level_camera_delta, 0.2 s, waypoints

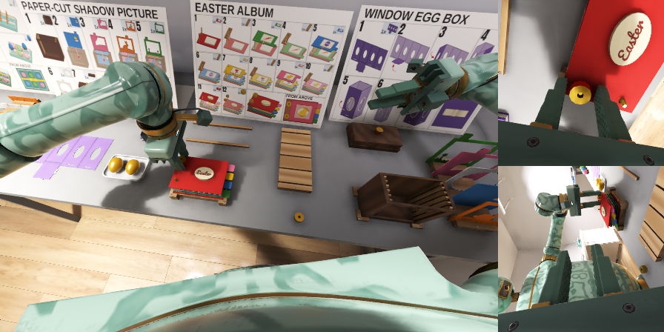R 279 280 327, -98 12 -17, 10 98 15, 24. L -170 405 252, 0 100 1, -5 1 -100, 32. Base. Head -7 60. Camera 479, 0 87 50, 100 0 0

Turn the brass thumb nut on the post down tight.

R500500500500500500500 L500500500500500500500 B500500500 E500500
